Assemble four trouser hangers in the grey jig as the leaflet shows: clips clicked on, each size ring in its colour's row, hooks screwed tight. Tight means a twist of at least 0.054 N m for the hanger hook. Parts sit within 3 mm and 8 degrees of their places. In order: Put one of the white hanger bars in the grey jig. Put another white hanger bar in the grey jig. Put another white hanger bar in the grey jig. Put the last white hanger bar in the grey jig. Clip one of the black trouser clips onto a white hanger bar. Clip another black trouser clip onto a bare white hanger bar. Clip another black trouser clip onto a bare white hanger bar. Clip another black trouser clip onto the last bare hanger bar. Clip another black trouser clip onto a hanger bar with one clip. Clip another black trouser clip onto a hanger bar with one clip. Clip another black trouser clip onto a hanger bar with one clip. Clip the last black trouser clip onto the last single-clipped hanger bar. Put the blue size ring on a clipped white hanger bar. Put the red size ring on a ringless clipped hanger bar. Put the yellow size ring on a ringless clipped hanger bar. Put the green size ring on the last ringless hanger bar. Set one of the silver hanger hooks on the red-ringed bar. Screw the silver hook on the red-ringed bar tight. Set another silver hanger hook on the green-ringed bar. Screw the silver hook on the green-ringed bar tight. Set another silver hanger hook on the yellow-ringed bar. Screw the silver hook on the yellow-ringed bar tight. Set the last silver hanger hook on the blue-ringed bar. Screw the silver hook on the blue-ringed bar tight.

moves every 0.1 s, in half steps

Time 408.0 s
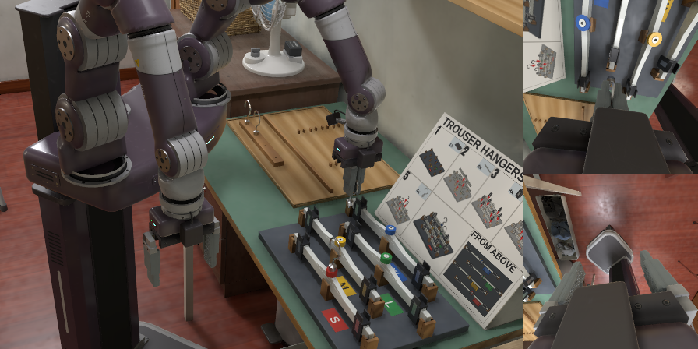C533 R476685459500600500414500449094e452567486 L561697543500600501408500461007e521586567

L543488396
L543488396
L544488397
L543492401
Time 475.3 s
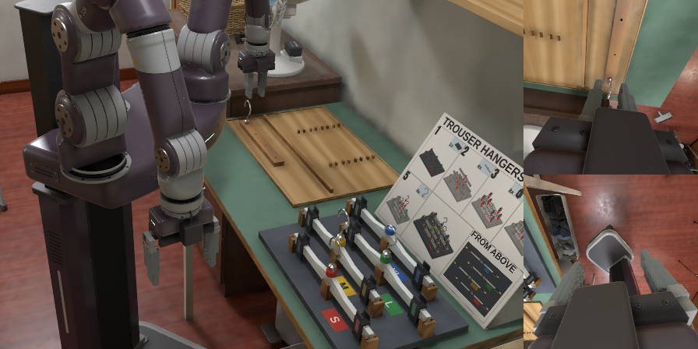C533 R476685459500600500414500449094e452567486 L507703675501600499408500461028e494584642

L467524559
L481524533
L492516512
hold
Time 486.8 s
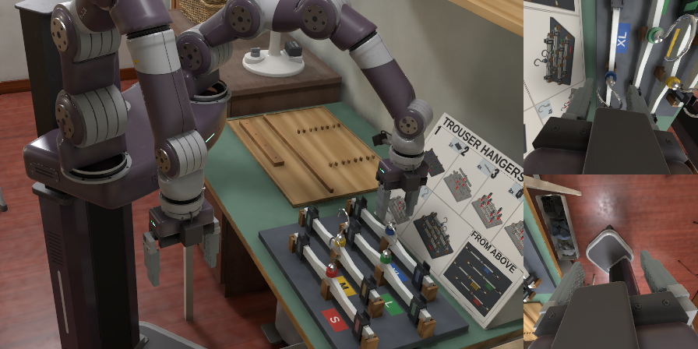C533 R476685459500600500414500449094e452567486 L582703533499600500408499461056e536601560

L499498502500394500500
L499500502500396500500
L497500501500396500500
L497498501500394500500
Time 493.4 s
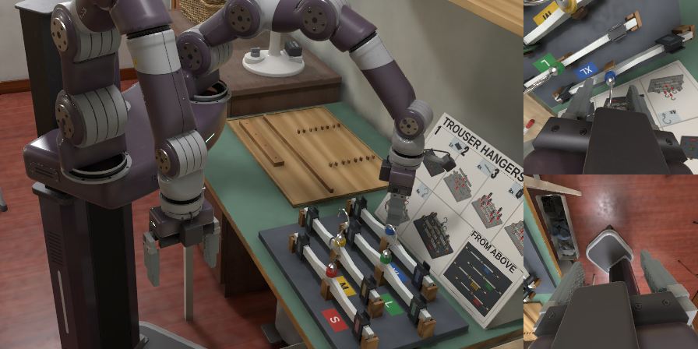C533 R476685459500600500414500449094e452567486 L582704533499600500527501596056e536602560

L497498501500418500500
L497498501500398500500
L499498502500394500500
L499498502500394500500
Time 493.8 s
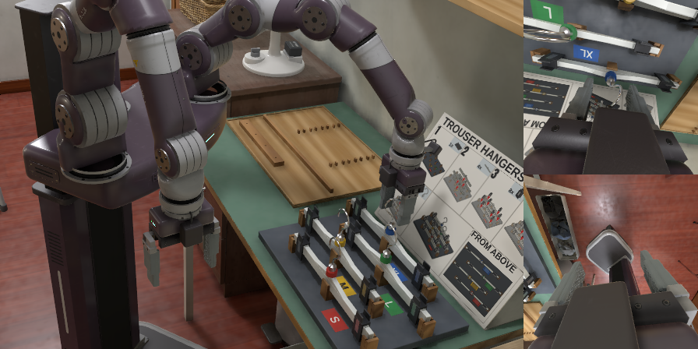C533 R476685459500600500414500449094e452567486 L582703533499600499451500587056e536601560

L499498502500394500500
L497498501500396500500
L497498501500396500500
L497498501500394500500
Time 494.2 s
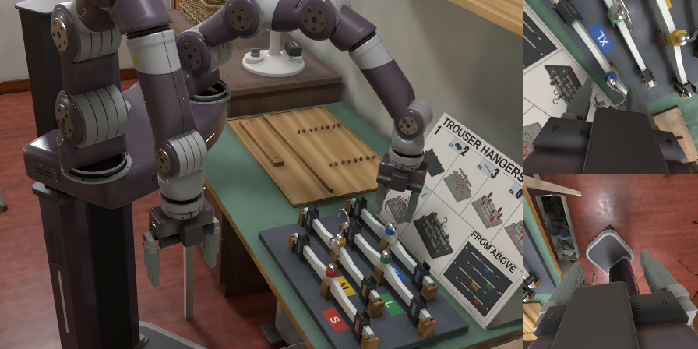C533 R476685459500600500414500449094e452567486 L582703533499600499404500527056e536601560

L499500502500394500500
L499500502500396500500
L499498502500396500500
L498498499500394500500
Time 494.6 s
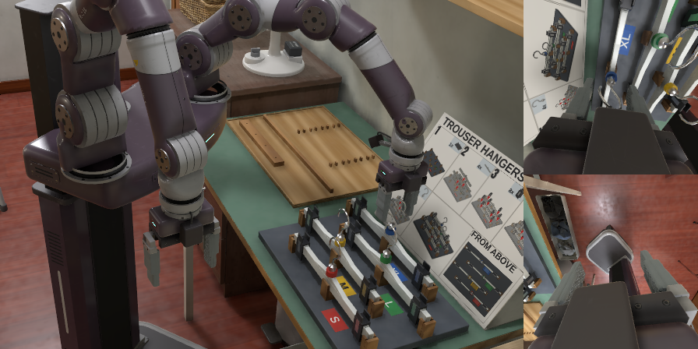C533 R476685459500600500414500449094e452567486 L582704533500600500413500452056e536601560

L497498501500394500500
L497498501500396500500
L499498502499396502500
L499498502499396502500
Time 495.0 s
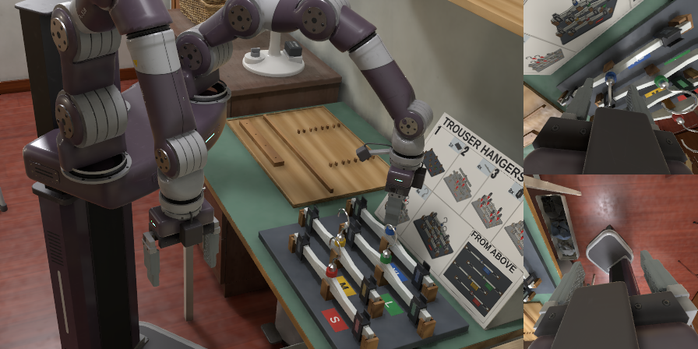C533 R476685459500600500414500449094e452567486 L582704533499600500472499404056e536602560

L499498502500394500500
L497498501500394500500
L497498501500396500500
L497498501500396500500
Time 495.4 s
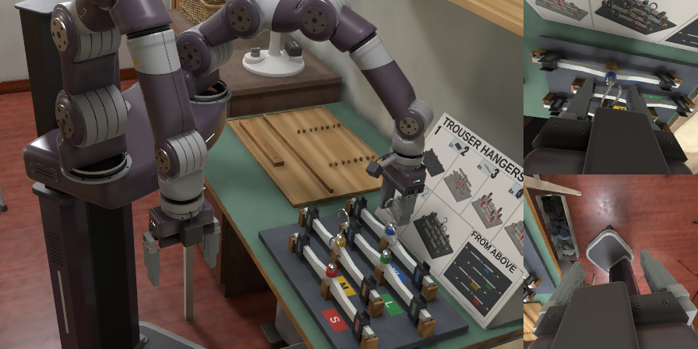C533 R476685459500600500414500449094e452567486 L582704533499600500548500412056e536602560

L499498502500394500500
L499498502500394500500
L499498502500396500500
L497498501500396500500
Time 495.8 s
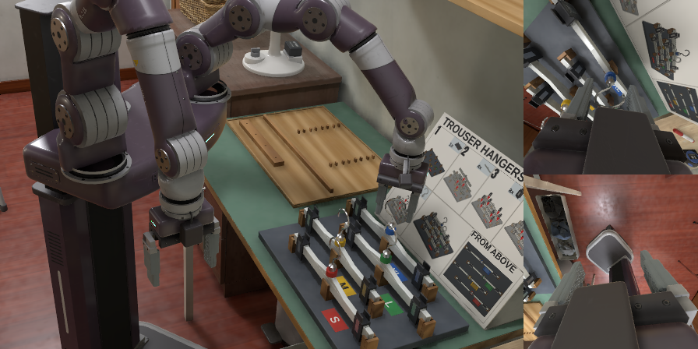C533 R476685459500600500414500449094e452567486 L582704533499600499596501471056e536602560

L497498501501394498500
L497498501501394498500
L500498500498396499500
L500498500498396499500
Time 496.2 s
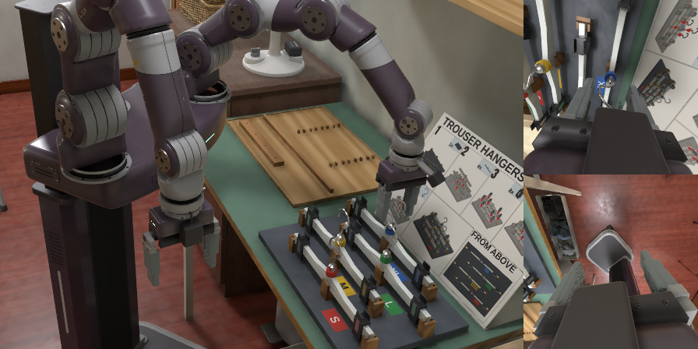C533 R476685459500600500414500449094e452567486 L582704533499600499588501547056e536602560

L499498502500402500500
L497498501500438500500
L499498502500478500500
hold
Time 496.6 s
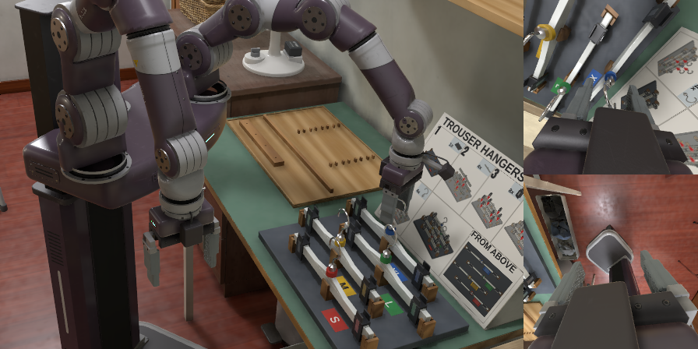C533 R476685459500600500414500449094e452567486 L582704533499600499565501576056e536602560

L499498502500500500460
L497498501500500500460
L497498501500500500460
L497500501501500498484
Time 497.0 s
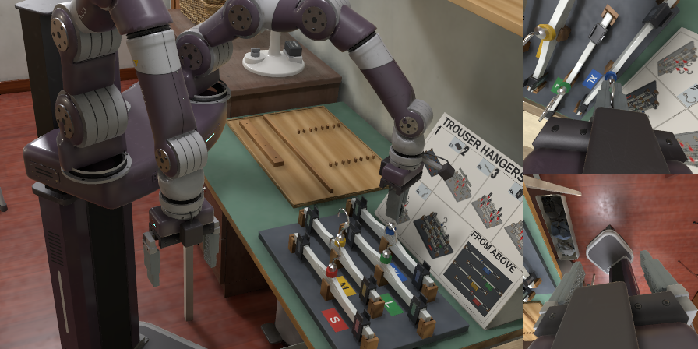C533 R476685459500600500414500449094e452567486 L582703533499600499565501576007e536602560

hold
hold
hold
L499500502499544502500
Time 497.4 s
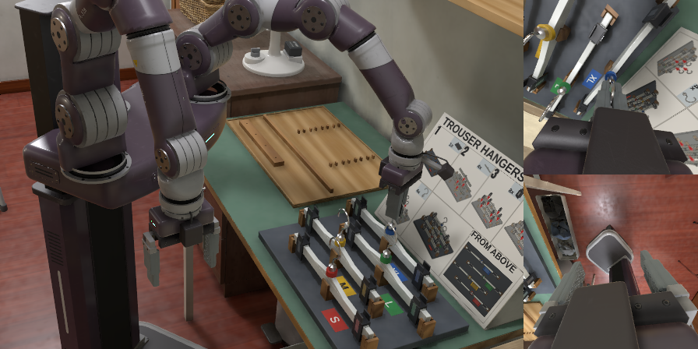C533 R476685459500600500414500449094e452567486 L582703533500600500567501574007e535601560

L499500502500588500500
L499500502500604500500
L497500501500606500500
L499500502500606500500
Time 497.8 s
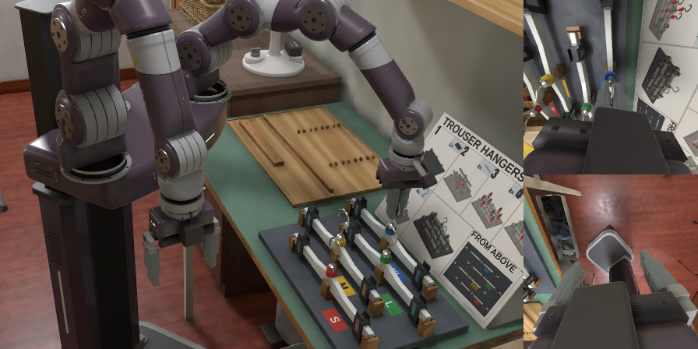C533 R476685459500600500414500449094e452567486 L582704533500600500600500506007e536602560

L499500502500606500500
L499500502500604500500
L499500502500604500500
L499500502500606500500
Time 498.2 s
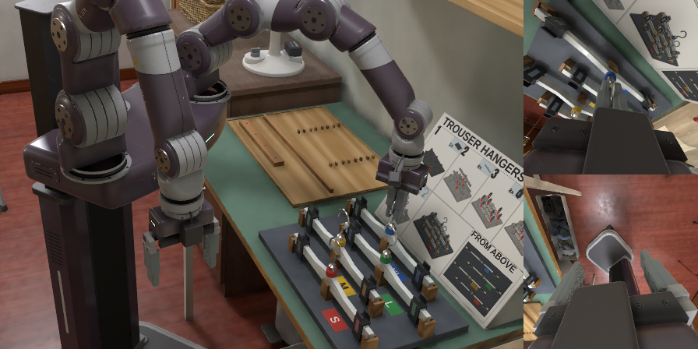C533 R476685459500600500414500449094e452567486 L582704533499600499575500434007e536602560

L499500502500606500500
L497500501500606500500
L497500501500604500500
L499500502500604500500
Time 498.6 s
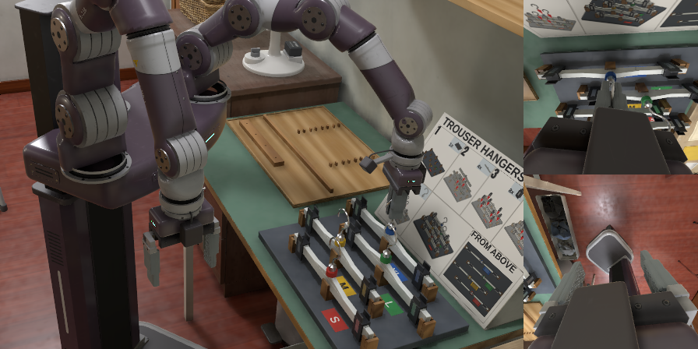C533 R476685459500600500414500449094e452567486 L582704533499600499507499400007e536602560

L499500502500606500500
L499500502500606500500
L499500502500606500500
L499500502501604498500
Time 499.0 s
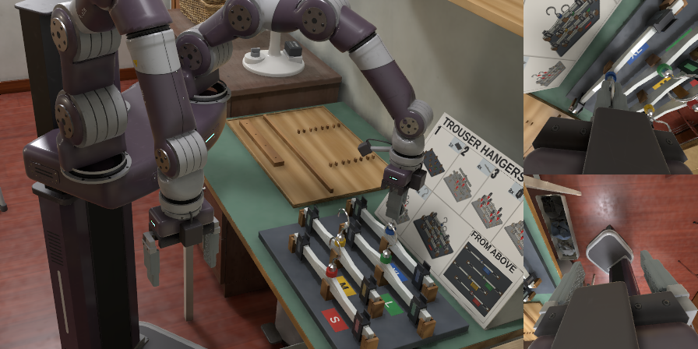C533 R476685459500600500414500449094e452567486 L582704533499600499442499418007e536602560

L500500500501604498500
L498500499500606500500
L500500500500606500500
L499500502500606500500
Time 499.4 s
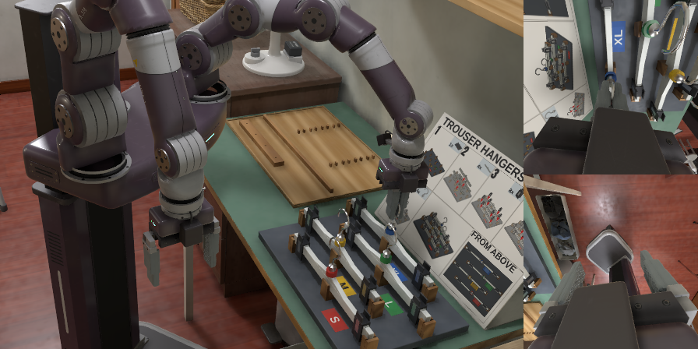C533 R476685459500600500414500449094e452567486 L582704533499600500400499493007e536602560

L499500502500606500500
L498500499501604498500
L498500499501604498500
L499500502500606500500
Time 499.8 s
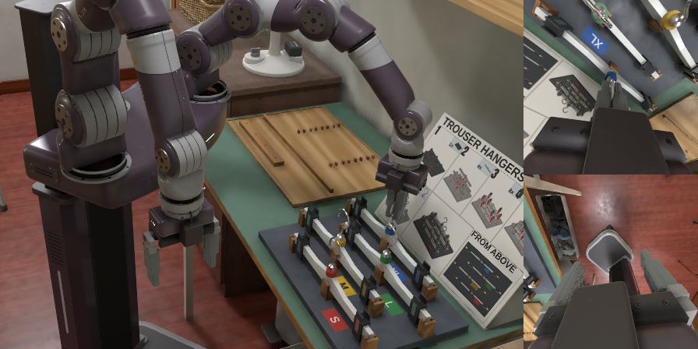C533 R476685459500600500414500449094e452567486 L582704533500600500418500557007e536602560

L499500502500606500500
L500500500500606500500
L498500499500606500500
L497500501498606499500
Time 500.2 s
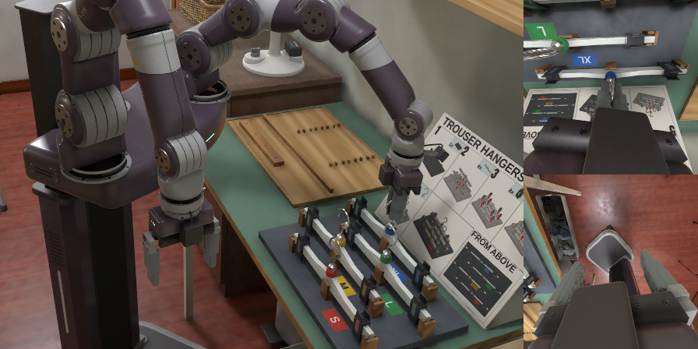C533 R476685459500600500414500449094e452567486 L582704533499600500492500600007e536602560

L497500501498598499540
L499500502500560500540
L499500502500522500540
L500498500500504500516
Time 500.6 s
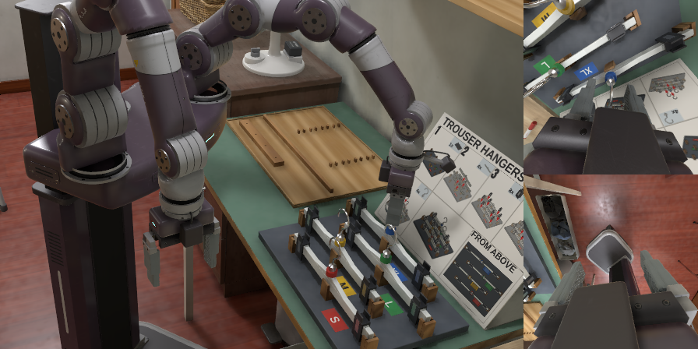C533 R476685459500600500414500449094e452567486 L582704533499600499529501596056e536602560

hold
hold
L497498501500492500500
L497498501500456500500
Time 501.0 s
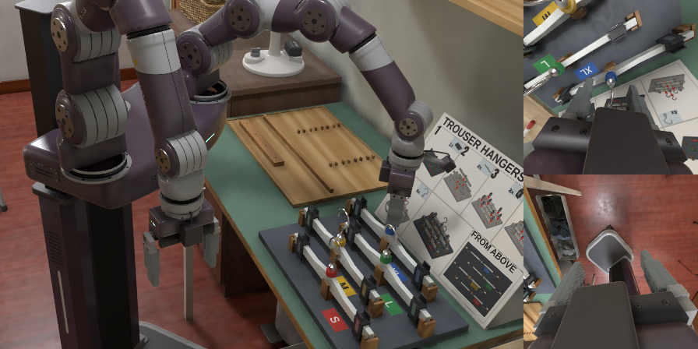C533 R476685459500600500414500449094e452567486 L582704533499600500524500597056e536602560

L499498502500416500500
L499498502500398500500
L499498502500396500500
L497498501500394500500
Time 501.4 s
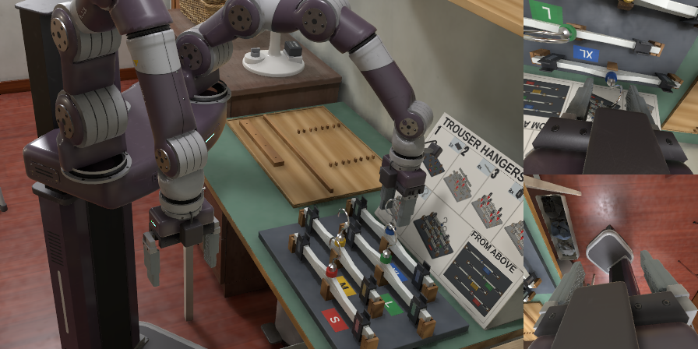C533 R476685459500600500414500449094e452567486 L582704533499600500452500588056e536602560

L497498501500394500500
L497498501500396500500
L499498502500396500500
L499498502500394500500
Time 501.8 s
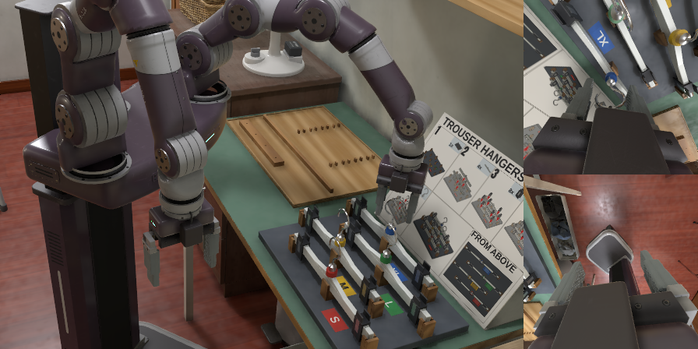C533 R476685459500600500414500449094e452567486 L582704533499600499404500528056e536602560

L499498502500394500500
L497498501500396500500
L497498501500396500500
L497498501500394500500
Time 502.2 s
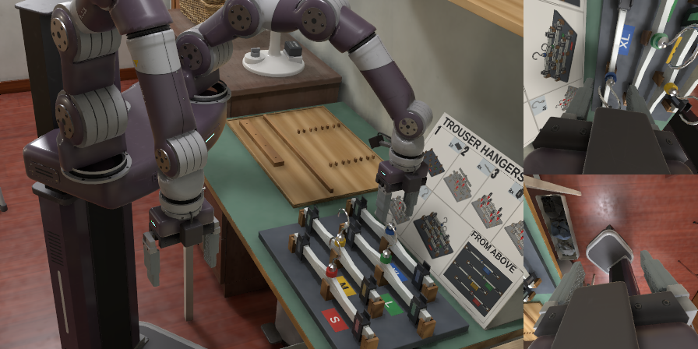C533 R476685459500600500414500449094e452567486 L582704533500600500412499452056e536602560

L499498502500394500500
L499498502500396500500
L499500502500396500500
L497498501500394500500
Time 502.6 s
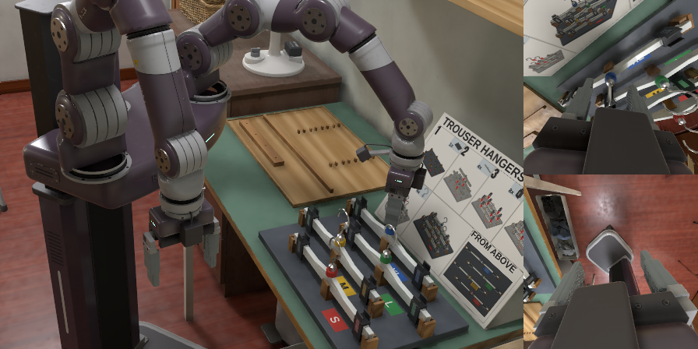C533 R476685459500600500414500449094e452567486 L582704533499600500471500404056e536602560

L497498501500394500500
L497498501500396500500
L499498502498396499500
L499498502498394499500
